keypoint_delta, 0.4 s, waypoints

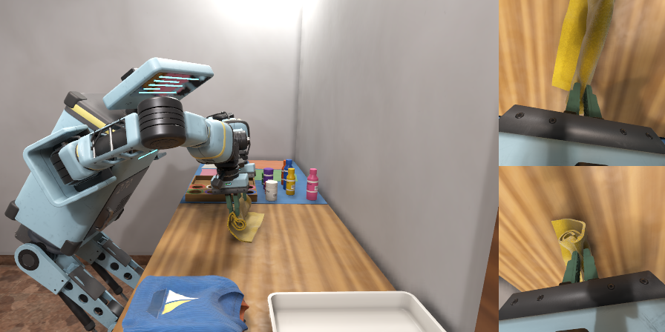R -41 378 1012, 14 98 10, -98 13 14, 8. L -19 379 1164, 11 99 -13, -98 13 13, 9. Base. Camera 455, 0 22 98, 100 -2 0

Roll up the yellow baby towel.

R501494499492501502501499501 L500494500501500500492501501 B500500500
